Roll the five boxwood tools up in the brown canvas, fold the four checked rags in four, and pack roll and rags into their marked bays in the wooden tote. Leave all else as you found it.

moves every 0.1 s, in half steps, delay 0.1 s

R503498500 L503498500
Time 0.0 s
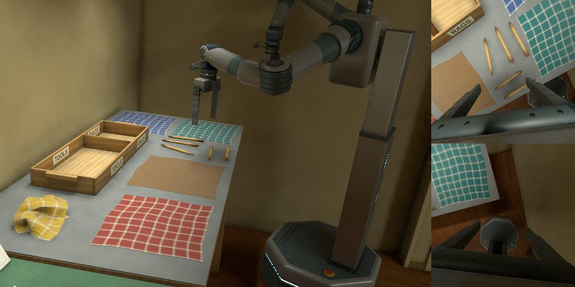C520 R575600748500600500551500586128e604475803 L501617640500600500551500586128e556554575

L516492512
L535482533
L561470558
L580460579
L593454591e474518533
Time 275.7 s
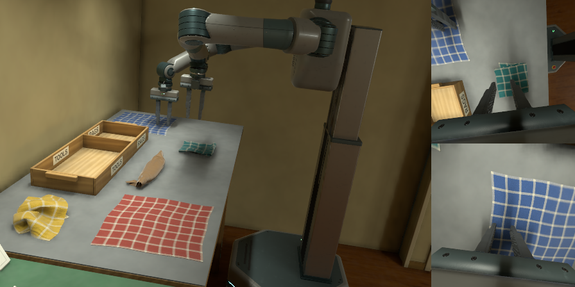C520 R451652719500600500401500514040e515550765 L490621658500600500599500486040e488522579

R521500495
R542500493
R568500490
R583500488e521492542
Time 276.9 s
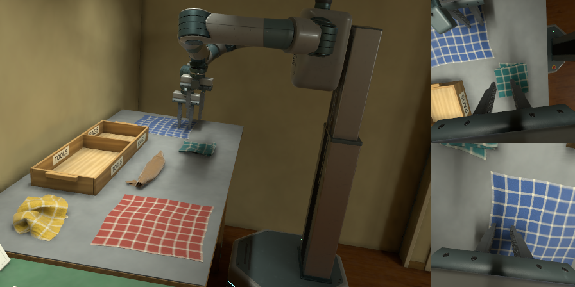C520 R480652714499600500401499514040e523548778 L490621658500600500599500486040e488522579

R600500485
R601500483
R601500483
R601500483
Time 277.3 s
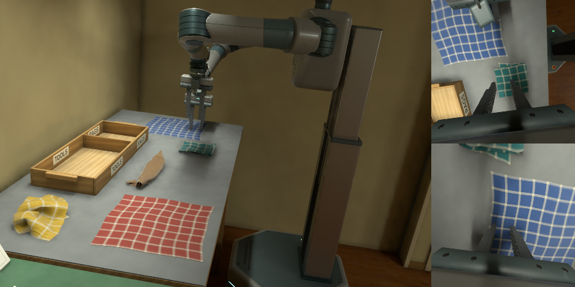C520 R494652712500600500401500514040e526549783 L490621658500600500599500486040e488522579

R600500485e516516512
R601500483e514516511
R601500483e514520508
R600500485e514522508
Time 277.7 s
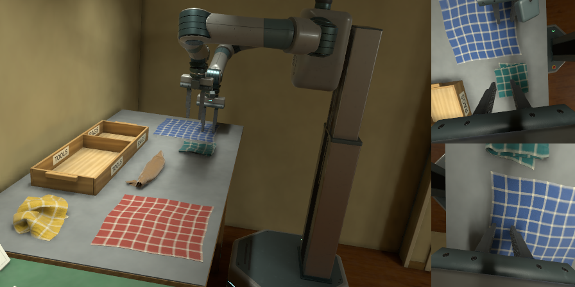C520 R509652710500600500401500514040e529551785 L490620658500600500599500487040e488522579

R592500485e513524504
R580500488e511522503
R556500490e507516501
R534500494e503508500
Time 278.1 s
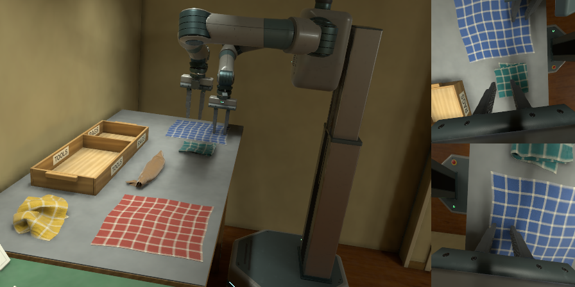C520 R522652707500600500401500514040e531554786 L490620658500600500599500487040e488522579

hold
hold
hold
hold
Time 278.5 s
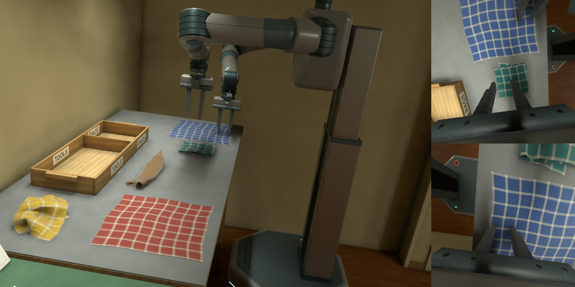C520 R526652707500600500401500514040e531555786 L490621658500600500599500486040e488522579

R500472503 L509506517
R493444510 L516514535
R470424532 L524524556
R445420555 L529530571
R425424575 L532536580e491532585
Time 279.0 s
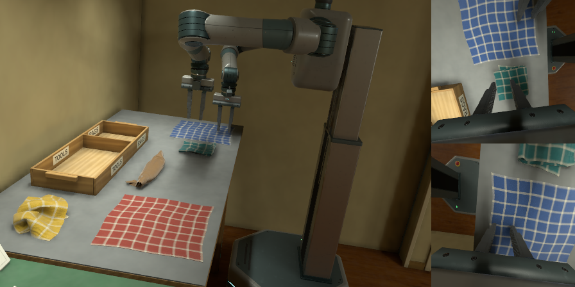C520 R525646708500600500401500514040e531551788 L491622661500600500599500487040e487524583

R416428583 L533538581e494536588
R419434580 L530534576e496530582
R428444570 L529528566
R452460548 L521518545
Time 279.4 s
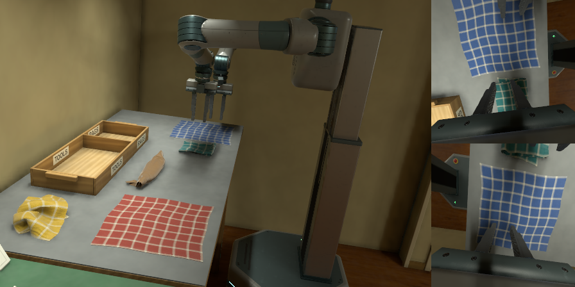C520 R513635720500600500401500514040e536539796 L496628673500600499599500487040e486529596

R472476526 L512510525
hold
hold
hold
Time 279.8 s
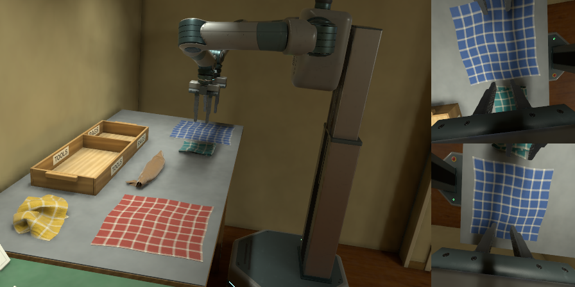C520 R507630726500600500401500514040e538535800 L498630679499600499599500487040e486531602

hold
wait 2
R501498496 L501498496
hold
hold
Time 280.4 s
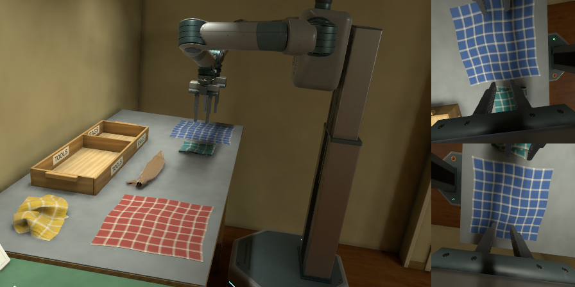C520 R507630726500600500401500514040e539535800 L498631679499600500599500486040e486531602

R501500496
hold
hold
R500516517 L503516503
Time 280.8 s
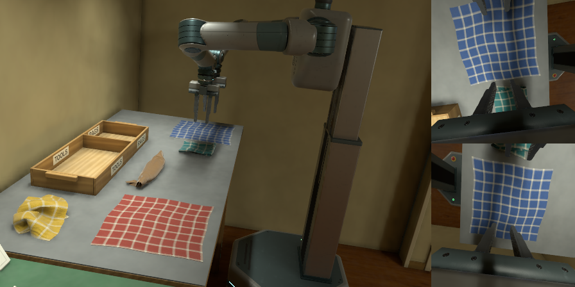C520 R507631726500600500401500514040e538535799 L498631679500600500599500486040e486531602

R497534538 L503534508
R494558561500498500500 L503558514500498500500
R492572572e536522526 L503572520
R493576565 L503576517
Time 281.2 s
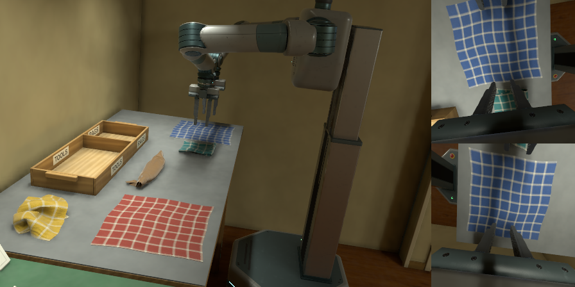C520 R506636731500600500401500513040e541537801 L498636681500600500599500487040e487534603

R496574548 L503576511
R496564527 L502566504
R500554511 L500556500e509540511
R502540504 L501542499e506526508
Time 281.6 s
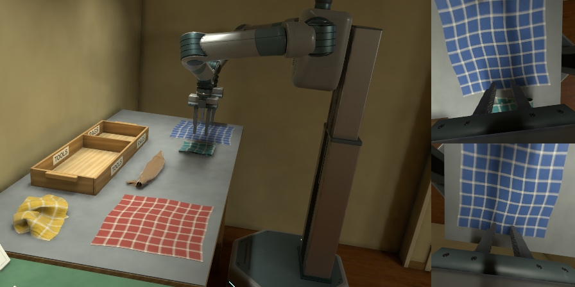C520 R505646739500600500401500513040e545541804 L498646683500600499599500487040e488542607

R501528499 L501528499
R501516499
L503506500
hold
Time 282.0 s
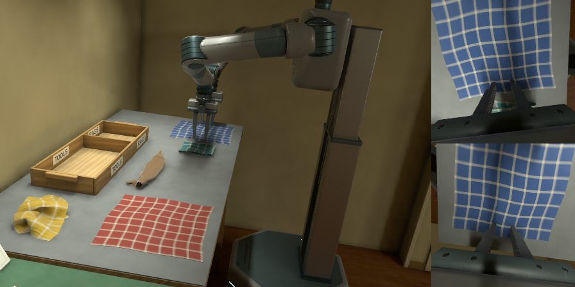C520 R505652739500600500401500513040e545544803 L498651683500600500599500487040e489546608

hold
R500502500500500500494 L501502499501500499494
R499502499500500500490 L500502500501500499490
L499502499
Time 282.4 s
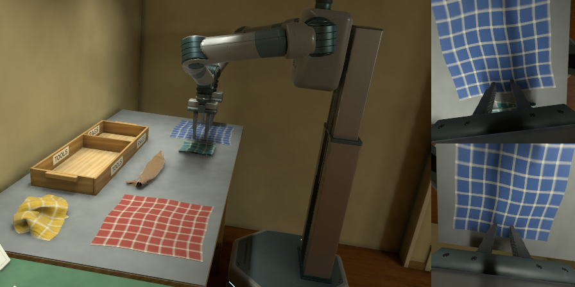C520 R505652739500600500401500512035e544544803 L498651683500600499599500487040e489546608

R497502500500500500494 L497502500500498500494
hold
R497502500500500500495 L497502500500500500495
R496502499 L496502499
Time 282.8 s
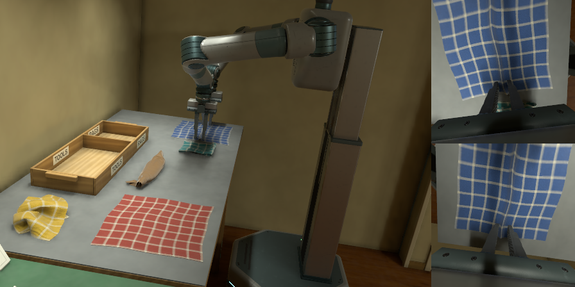C520 R505652739500600500401500512024e544544803 L498651683500600500599500488024e489546608

R496502499500500500495 L496502499501500501495
R494502500 L496502499
R496502502500500500496 L496502499500500500496
R496502502 L496502499
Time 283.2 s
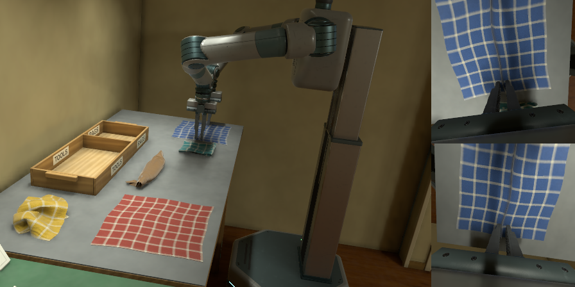C520 R504652739500600500401500512011e544544802 L497651683499600500599501488010e489546608

R497502500500500500497 L496502499500500500497
R496502499 L496502499
R496502499 L496502499501500501495
R496502499 L496502499
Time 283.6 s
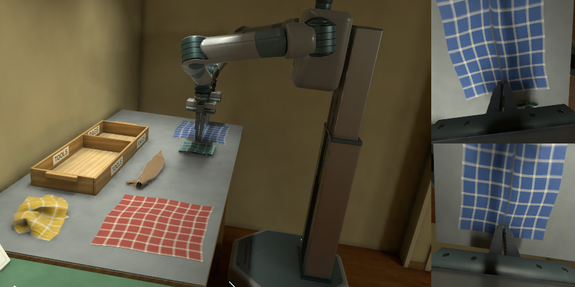C520 R503652740500600500401500512006e544544802 L496651683500600500599500488002e489546608

R497502500 L496502499
R497502500
hold
hold
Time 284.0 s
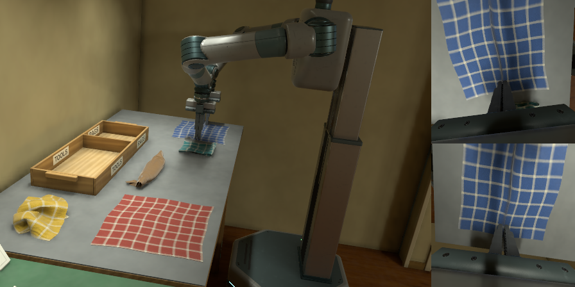C520 R502652740500600500401500512006e543544802 L496651683499600500599500488002e489546608

hold
R501478499 L500480497
R501454499 L500454497
R501424499499500501495 L499424499
R501402499e509446517 L501402499
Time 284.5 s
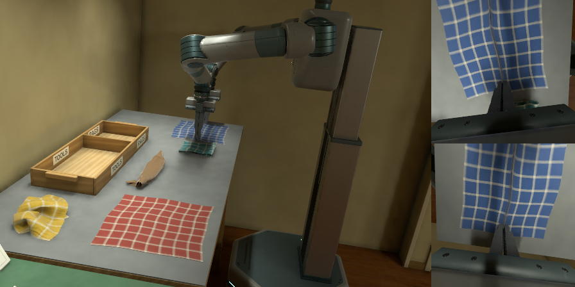C520 R502650740500600500401501512005e544543802 L495650683499600500599501488002e488545607

R504388498e509438517 L503388497
R503382497 L504382498e490420490
R501376499 L503378497e493420490
R500376497501498499500 L504378498499498499500e494416492
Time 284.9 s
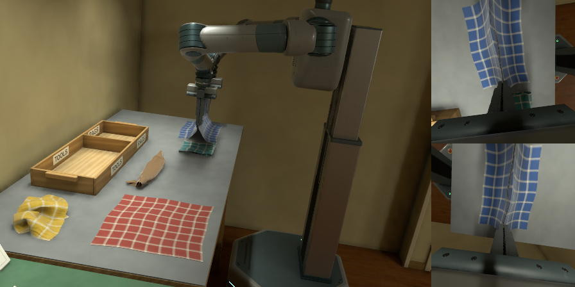C520 R502635740500600499401500512003e546534806 L495635683499600500599501488002e487535605

R493388499501492499500 L514390500499492499500
R484410499501482499500 L524408504499482499500
R476436499500470500500 L538436506500470500500
R470460499500460500500 L546460510501460499500
